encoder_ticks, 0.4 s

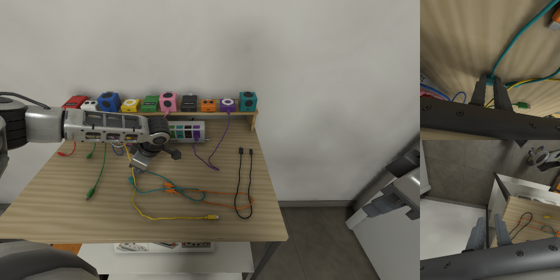R joints 84 54 -79 122 88 -88 16, 392 -167 194, 11 14 -98, -78 63 0, 19. L joints 66 63 -94 100 57 -92 147, 376 422 15, -12 49 -86, -97 -23 0, 15. Torso joints 464. Base. Head 25 42. Camera 116 35 504, 67 31 -67, 42 -91 0
3006,2663,1152,3431,3046,1052,2229,19,2798,2762,975,3185,2694,998,3724,15,464,0,0,2048,2332,2527

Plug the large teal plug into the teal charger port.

3006,2663,1152,3432,3046,1052,2230,19,2843,2707,949,3172,2690,993,3678,0,464,0,0,2048,2331,2527
